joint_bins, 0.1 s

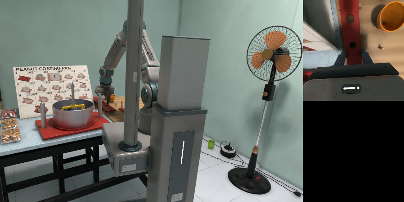R joints -5 39 13 105 -20 26 19, 589 146 37, 19 4 -98, 23 -97 0, 48. Torso joints 401. Base. Camera -785 360 489, 89 -36 -29, -35 -93 7

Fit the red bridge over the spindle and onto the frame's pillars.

131 121 132 127 131 136 125 87 128 128 128 128
